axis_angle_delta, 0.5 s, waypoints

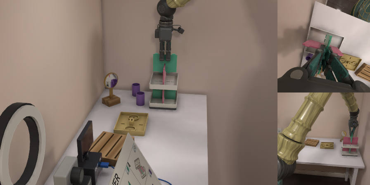R 755 -519 236, 0 0 -100, -23 97 0, 4. Base. Camera 280 1058 765, 33 -86 -40, -93 -36 0

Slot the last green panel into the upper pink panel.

position: 0.0 0.0 -4.1; gripper: 0.0
base: 0.0 0.0 0.0
